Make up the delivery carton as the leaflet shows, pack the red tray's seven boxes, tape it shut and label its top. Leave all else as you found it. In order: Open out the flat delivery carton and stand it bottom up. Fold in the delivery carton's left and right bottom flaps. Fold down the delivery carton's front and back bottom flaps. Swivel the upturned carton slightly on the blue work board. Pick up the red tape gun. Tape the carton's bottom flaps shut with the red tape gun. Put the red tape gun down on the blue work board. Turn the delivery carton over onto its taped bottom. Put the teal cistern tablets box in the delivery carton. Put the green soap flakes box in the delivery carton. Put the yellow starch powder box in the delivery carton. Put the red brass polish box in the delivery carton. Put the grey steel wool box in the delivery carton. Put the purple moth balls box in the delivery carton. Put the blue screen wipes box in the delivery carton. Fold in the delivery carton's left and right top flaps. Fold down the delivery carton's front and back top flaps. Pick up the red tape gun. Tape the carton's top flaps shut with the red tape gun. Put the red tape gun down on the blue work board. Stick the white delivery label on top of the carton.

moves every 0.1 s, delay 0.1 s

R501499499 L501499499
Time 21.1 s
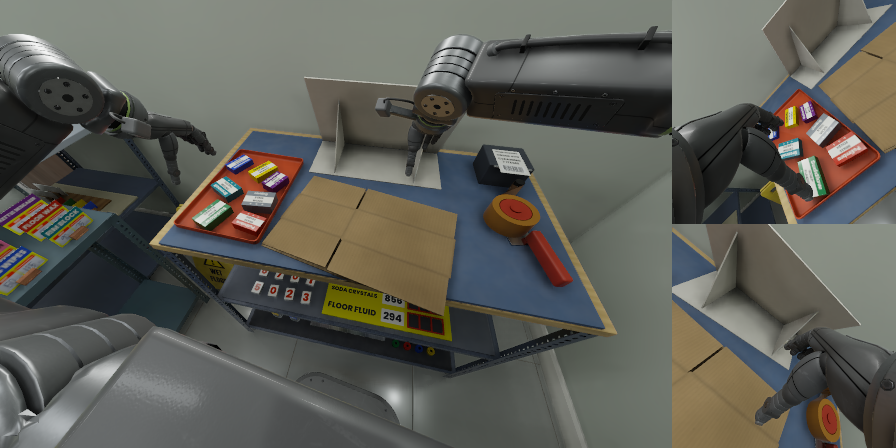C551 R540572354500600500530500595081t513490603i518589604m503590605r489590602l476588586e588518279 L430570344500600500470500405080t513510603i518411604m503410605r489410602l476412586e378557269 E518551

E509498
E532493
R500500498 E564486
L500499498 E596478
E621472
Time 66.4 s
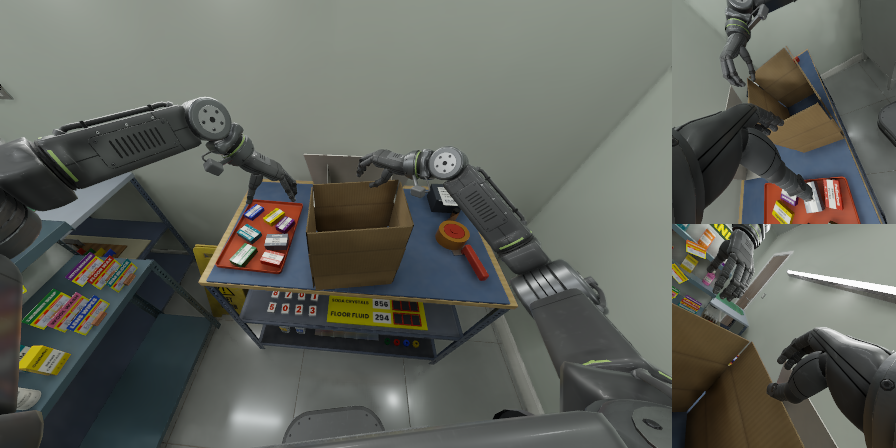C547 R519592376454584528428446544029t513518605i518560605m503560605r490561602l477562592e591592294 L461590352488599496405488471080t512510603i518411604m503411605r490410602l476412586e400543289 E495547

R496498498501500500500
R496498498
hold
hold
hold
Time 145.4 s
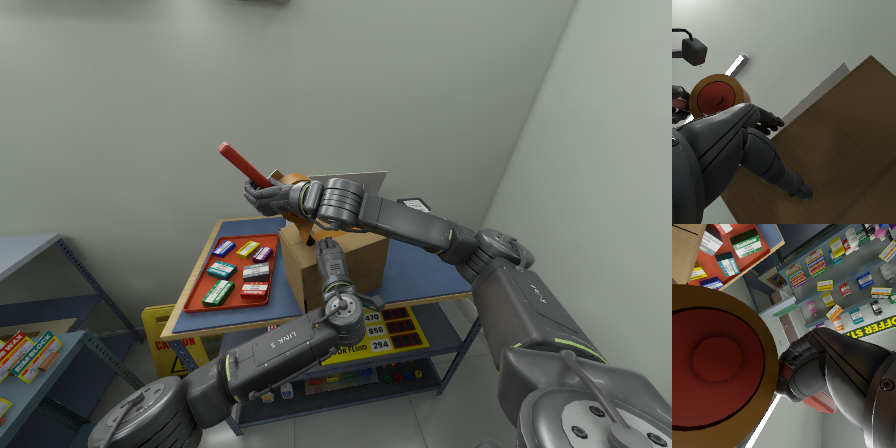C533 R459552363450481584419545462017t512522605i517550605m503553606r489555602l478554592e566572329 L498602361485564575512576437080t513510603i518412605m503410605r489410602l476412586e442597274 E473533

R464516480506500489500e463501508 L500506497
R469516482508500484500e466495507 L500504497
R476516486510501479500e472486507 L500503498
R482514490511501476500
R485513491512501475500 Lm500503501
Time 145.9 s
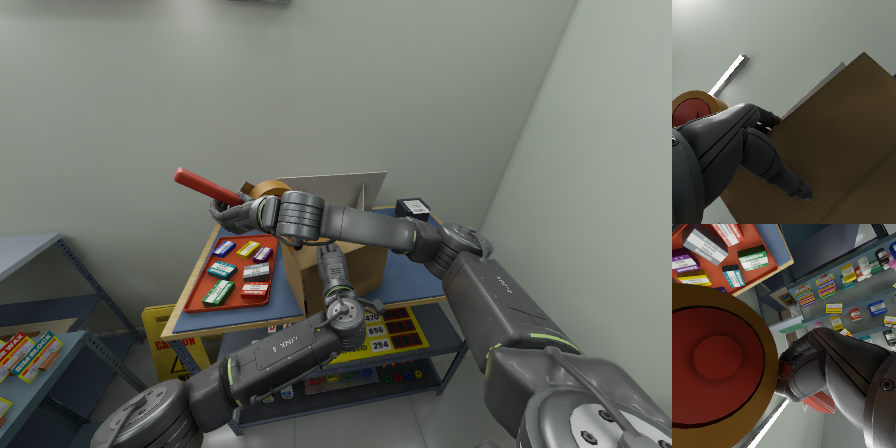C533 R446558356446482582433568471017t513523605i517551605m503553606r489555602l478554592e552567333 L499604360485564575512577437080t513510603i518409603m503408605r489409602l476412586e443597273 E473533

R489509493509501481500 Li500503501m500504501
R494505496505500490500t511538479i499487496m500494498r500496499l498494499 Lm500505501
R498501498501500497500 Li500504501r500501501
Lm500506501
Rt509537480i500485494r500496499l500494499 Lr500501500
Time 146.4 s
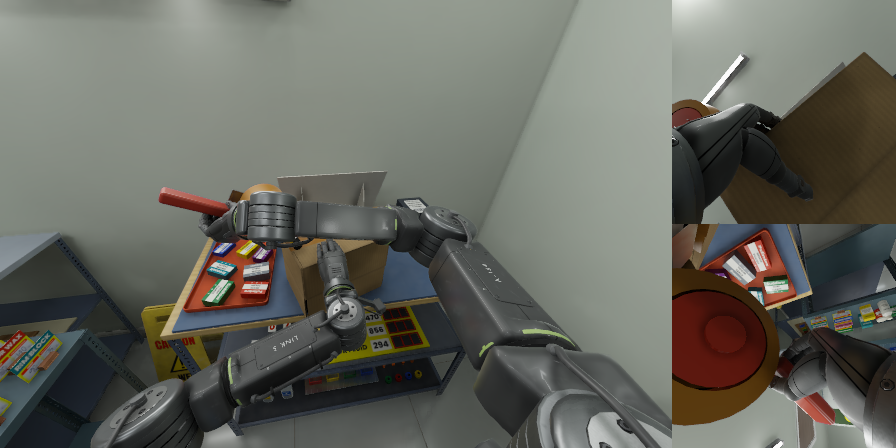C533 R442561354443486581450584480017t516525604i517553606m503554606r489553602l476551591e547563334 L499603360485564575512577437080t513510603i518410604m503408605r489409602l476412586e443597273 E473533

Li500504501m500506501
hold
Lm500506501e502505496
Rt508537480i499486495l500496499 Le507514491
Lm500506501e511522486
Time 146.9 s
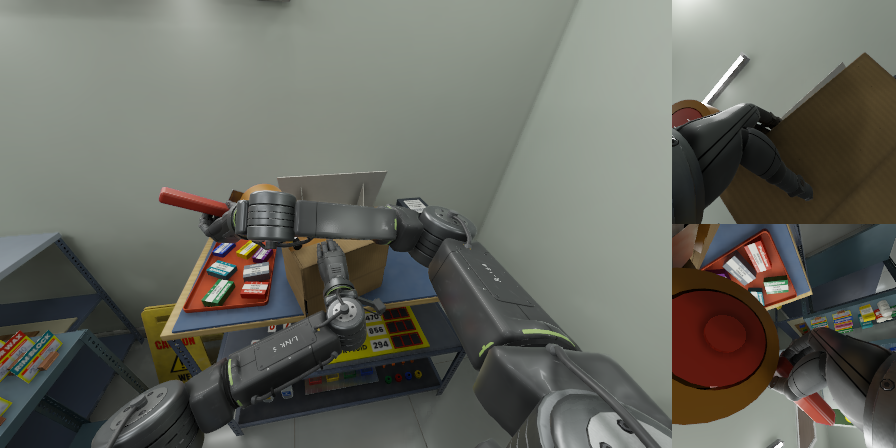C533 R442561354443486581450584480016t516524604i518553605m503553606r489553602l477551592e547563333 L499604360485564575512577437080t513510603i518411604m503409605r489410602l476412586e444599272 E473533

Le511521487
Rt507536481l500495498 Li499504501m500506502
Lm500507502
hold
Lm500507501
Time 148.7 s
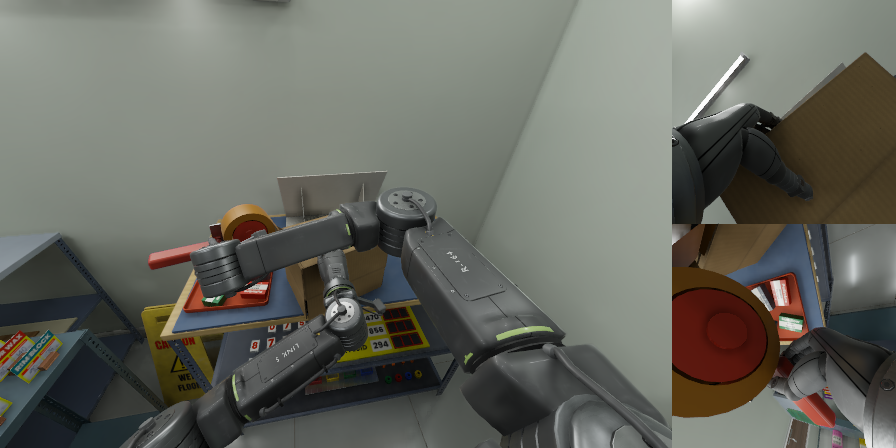C533 R432583348437493577496600505016t515525604i518553605m503553605r489553602l477551591e528552331 L499604360485564576512577437080t513510603i518410604m504410605r489410602l476412586e446604269 E473533

R496534497510500481500e467486487 Lm499508501
R496533497509500482500e468495487 L499502499
R496532497509500483500e468498486 Li500500499
R497530497508500484500t503535482i499485495r500495499l502495498e470500486 Li500499499
R497527497508500484500e473505487 Li500499499
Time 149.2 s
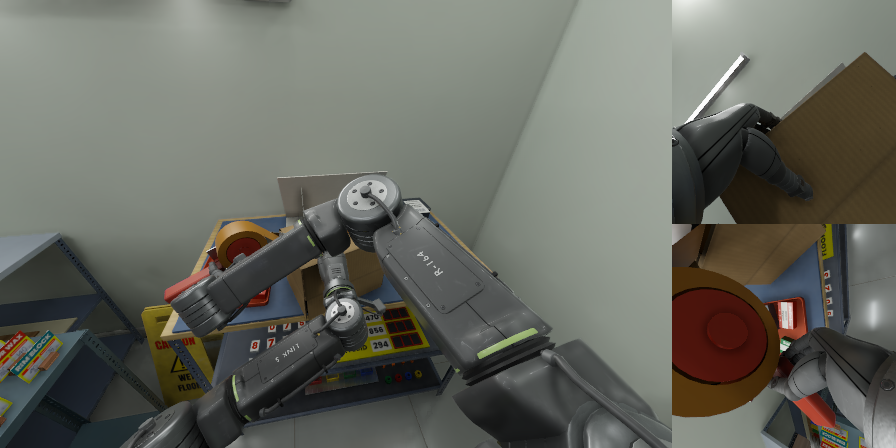C533 R430598347436499577525594522016t515525604i518553605m503553605r489553602l477551591e513546326 L499604360485564576512577437080t513510603i518410604m503410605r489410602l476412586e446604269 E473533

R496523497506500488500e479510490 Li500499499
R495517496e485511493 Li500499499m500509502
R495514496499500500500t503535482i500484494r501495498l501497499 Li500499499
R498514497497500503500 Li499498499
R500515498497499505500
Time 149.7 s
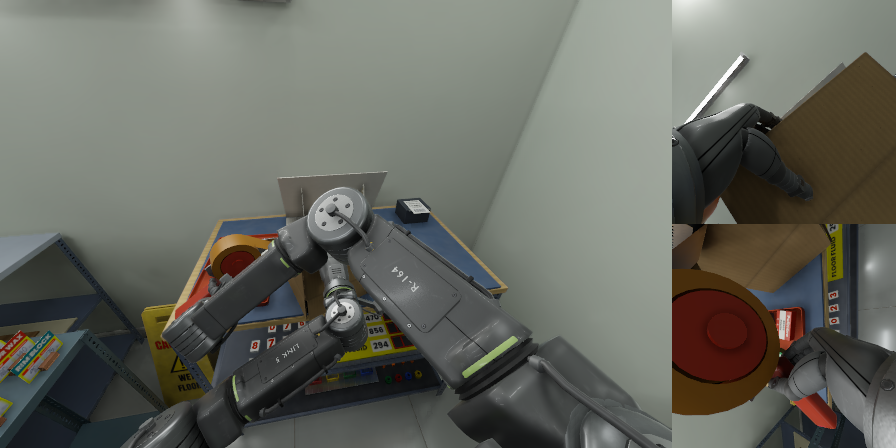C533 R428609346436503577539587529016t514525604i517553605m503553605r489553602l477551591e504550321 L499604360485564576512577437080t513510603i518410604m504410605r489410602l476412586e447604269 E473533

R502515499497499506500
R503514501497500506500t504535482i500485495
R503514501
R503513501498500503500 Li499498498m499510501
R503513500
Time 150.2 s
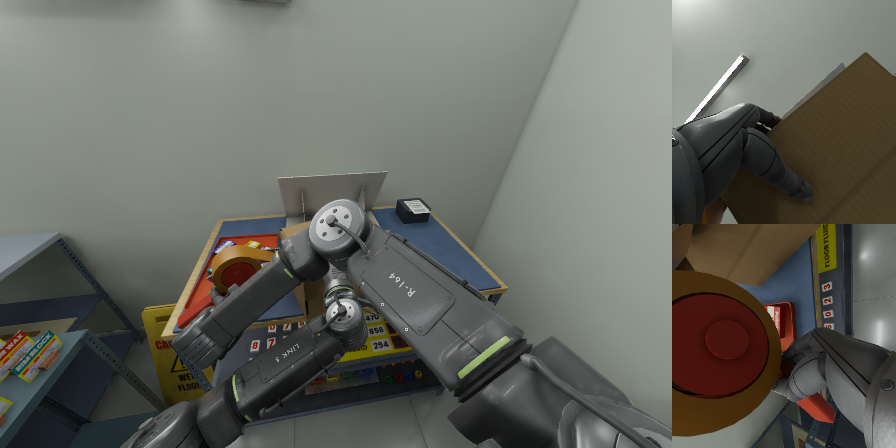C533 R428617346436502576534590526017t512524604i518553605m503554605r489554603l477553591e505556322 L499604360485564576512577437080t513510603i518410604m504409605r489410602l476412586e447604269 E473533

R503514500 Lm498510501
R503514501499500502500i499487496m501493498l502495499
R502514501
R502513501
R503513500 Lm499511501
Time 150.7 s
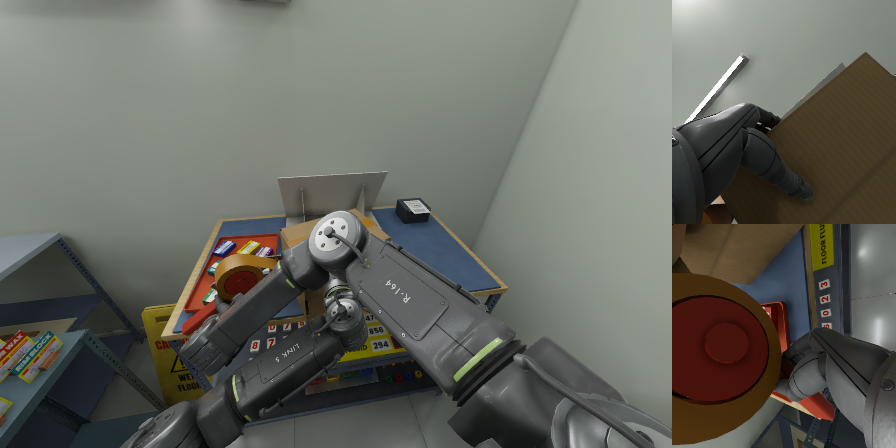C533 R428623346435502576533591525017t511524604i517553605m503554606r489554603l477554592e504561321 L499604360485564576512577437080t513510603i518409604m504410605r489410602l476412586e447604269 E473533

R503512500
R501503499498500504500
R497487497496500509500e504492503 Li500497498
R493466496493500514500 Li500497498m498511502
R491448495490500519500
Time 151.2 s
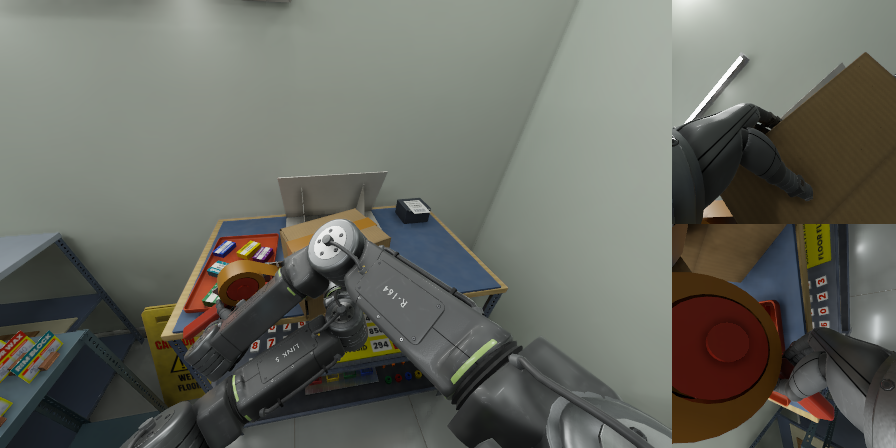C533 R427624345435501576527594522017t512525604i517553606m503554606r489554603l477553592e505560322 L499604360485564576512577437080t513510603i518409603m504410605r489410602l476412586e447604269 E473533

R494435496488501522500t505534483i500485494m500492497
R498427498488501523500t501531485i500478492e533467514
R502422501488500523500t491525486i501472490m500491495r500497499l499501501e537467513
R508420504488500524500i501470489e542469512
R515421508488500525500t487525486m501492496e547475511 Lm500512501
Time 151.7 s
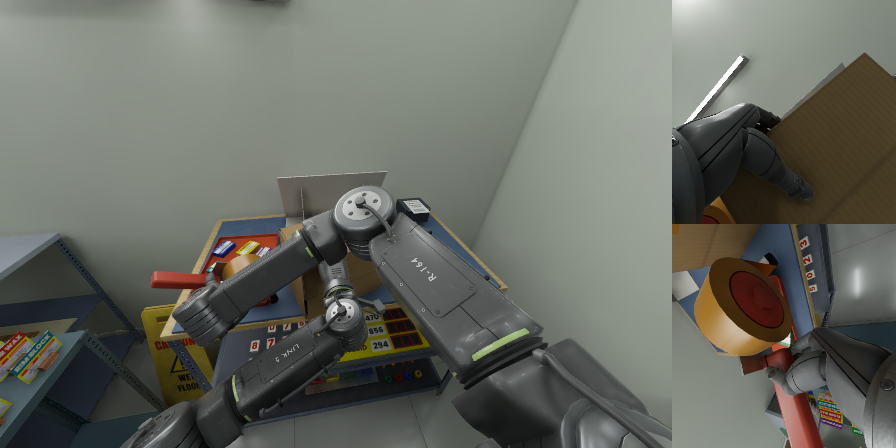C533 R425595344437494578495600503011t525534602i515561606m503552605r490547601l478549591e519547328 L499604360485564576512577437080t513510603i517409603m502410605r489410602l476412586e446604269 E473533

R521423511487500526500t486525486i502473491m501493497r500499500l500499500e554480510
R526426513486500526500e557492509
R529429515486500528500t486526486i499472490r501496498e556497506
R531432517486501529500
R532433517486501529500t485526486i499474491l500501500
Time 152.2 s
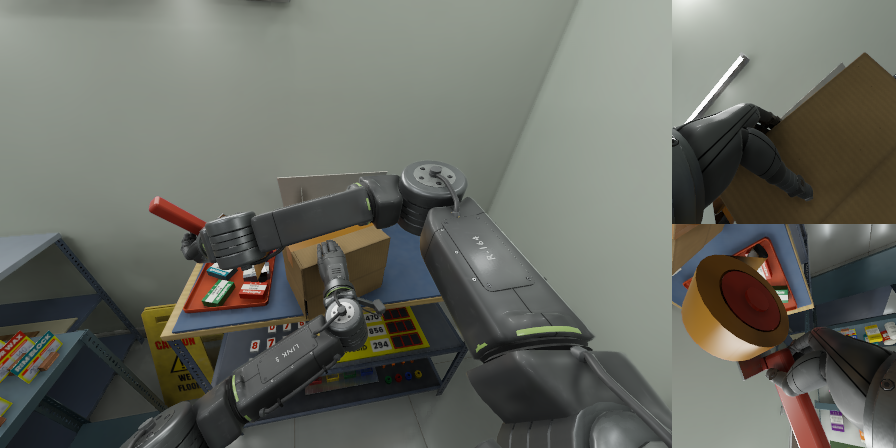C533 R436563350442487580455587481013t523532603i519561607m503554605r490547601l477548591e544542332 L499604360485564576512577437080t513510603i517409603m503410605r489410602l476412586e446604269 E473533

R527444514488500524500t486528484i497473490 Li501498498
R516466507493500515500i496475491
R506485502
Ri496479492l500499500 Lm501512501
Ri500477491
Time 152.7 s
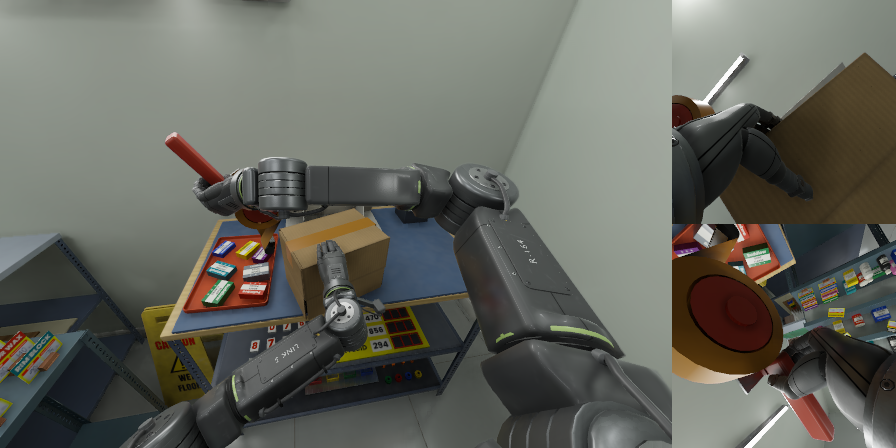C533 R444545355446484583433568470015t517529603i516558606m503554606r490549601l477549591e554543331 L499604360485564576512577437080t513510603i518409603m503410605r489410602l476412586e446604269 E473533

Ri500475490r501495498 Lm500512502
R506491502499500500500t490530484i499476491r501494497e506494498 L500499499
R518475511495500502500e518486494 L500492499e496491506
R534465520491500504500i503473489l500501500e533485490 L499485499i500498499e493483511
R549470528488500505500i499474490r500496498e544493487 L500479498i499500500e490478513
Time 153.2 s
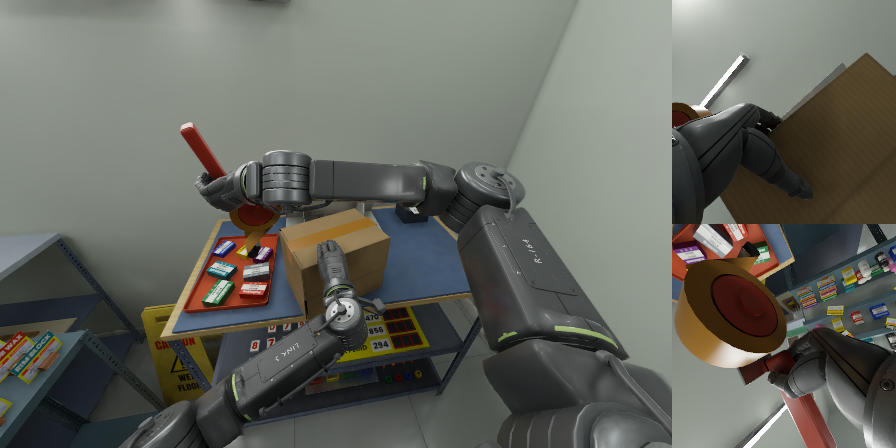C533 R447542356446485583433567469014t519530603i517559606m503554606r490549601l477548591e557542331 L499603360485564575512577437080t513510603i518410604m504413606r489410602l476412586e446603269 E473533

R558481533486500507500i498476491e549503486 L501477496i500501500m500504500e491476513
R562490535484500509500i501475491r501495498 L502478494m500493499e493479511
R563494535483500512500i504473490l500499500 L503482488m500490499e495488506
R563495535483500514500 L504488478m500491499e498504498
R564496534483500516500i500475491 L504494467i500497499m500495499e506529483
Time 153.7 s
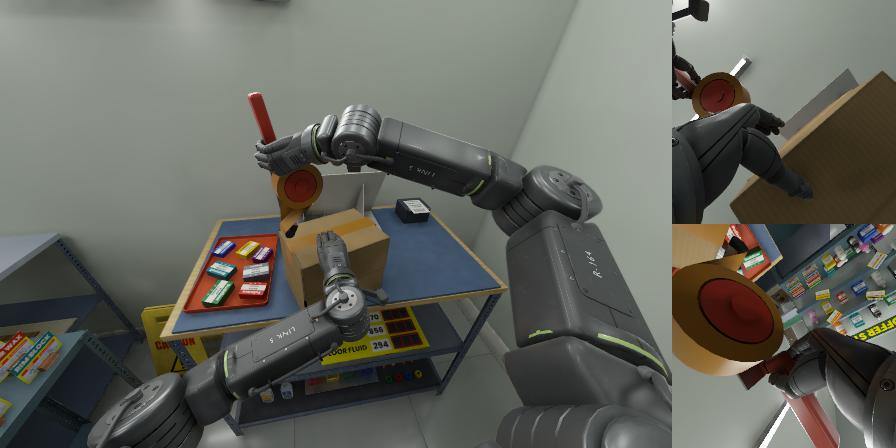C534 R474535373447499585425546453015t517529604i518558606m503554606r490551601l477549591e582545322 L500594358485564575512576437080t513510603i518414605m503413606r489410602l476412586e442595274 E473533

R564496533482500519500i498478492m501491497l499500500 L503500457e513549468
R564497531482501521500 L494504452e511555459
R564498531483501523500i501478491m501492497r500495498 L480507451e498550455
R564500531485502523500i499479492 L466508454e483540456
R564502532488502523500i498480493l501499500 L455509458e477536452
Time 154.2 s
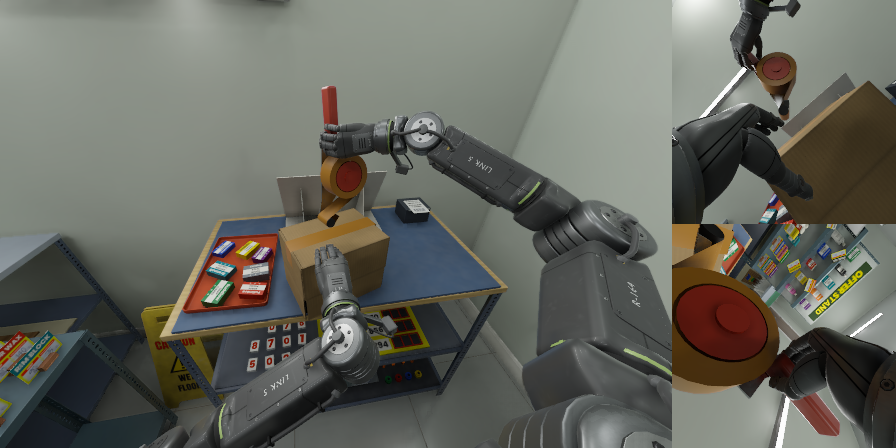C533 R503534389446506584416507446016t514526604i519555606m504554606r490552601l476550592e594555315 L497594339486565575512576436080t513510603i518412605m503410605r489410602l476412586e442616257 E473533

R564505532492503523500 L448507462e478534445
R564508531495504524500 L445506465e483533440
R564510530498505523500 L444503467e481525441
R564512531501505523500 L444502468e473515449
R553511526503505519500 L453500473e475507459
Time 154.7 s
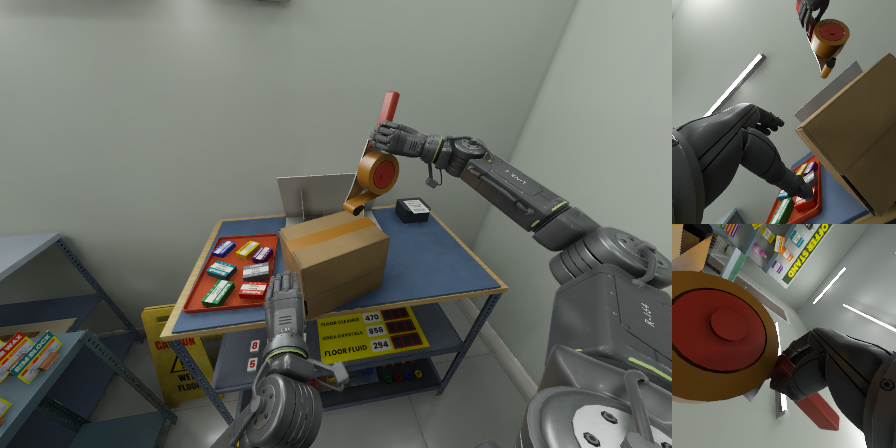C533 R533538404450496586418471451016t512525604i518554606m504554606r489552601l476551592e599562311 L474597323486565575512576436080t513510603i518412605m503410605r489410602l476412586e432628233 E473533

R531507515i499483493m500493498l502497499 L471500483e485504476
R511502505501502505500
hold
Ri500485494l502495498 L499499498
hold
